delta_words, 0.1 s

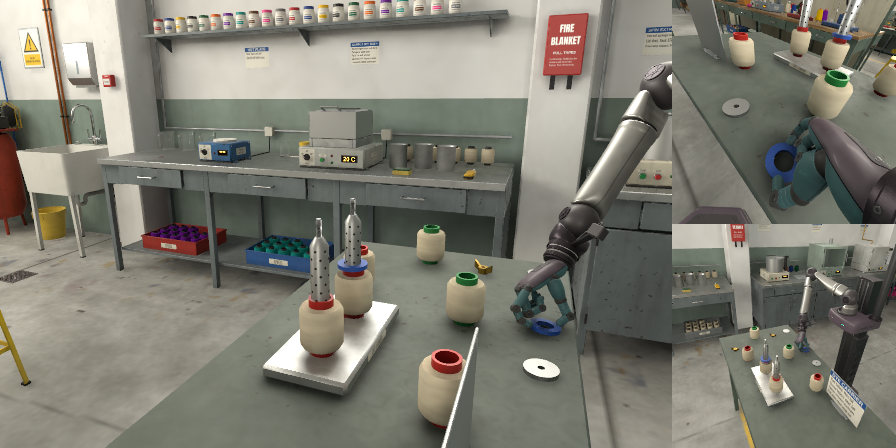R 401 450 825, 5 88 -47, -100 2 -8, 31, tips 15 15 111, 16 78 110, 6 44 63, -10 42 57, -21 41 52. Base. Camera 456, 0 28 96, 100 1 0

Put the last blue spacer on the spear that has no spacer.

R left 3 up 25 near 1 tipaway 0 close 15t501510498i501491498m500501499r499500500l500500500
